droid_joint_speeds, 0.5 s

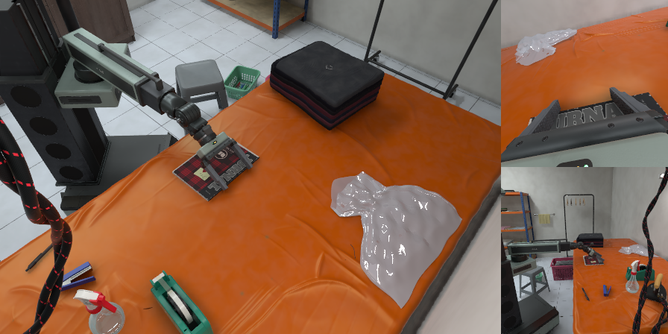R joints 43 72 -2 -33 2, 637 -553 818, 60 -59 -54, -70 -72 0, 110. Torso joints 458. Camera 651 -1316 1778, 3 64 -77, 100 -4 0

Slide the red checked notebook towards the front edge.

[0.00, -0.003, 0.00, 0.01, 0.00, 0.00, 0.053]
